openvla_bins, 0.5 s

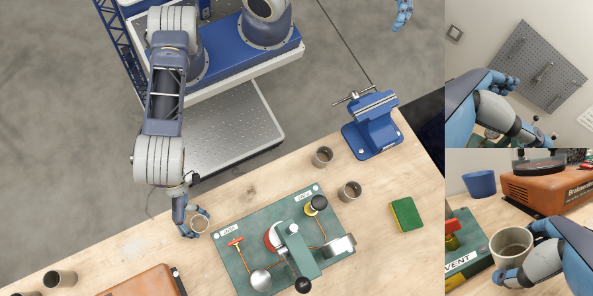R -64 227 1171, 72 56 42, -50 83 -26, 49, tips 13 7 105, 18 67 106, 3 69 105, -10 67 103. L 287 -265 746, -63 73 -24, -77 -60 20, 81, tips 13 10 103, 18 -89 104, 3 -89 105, -11 -90 102. Camera 1222, -1 -30 -95

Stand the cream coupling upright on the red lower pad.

128 121 116 128 128 128 100 128 137 126 128 123 127 128 124 127 128 129 127 128 128 128 128 128 128 255 128 128 128 128 128 128 128 128 128 128 128 128
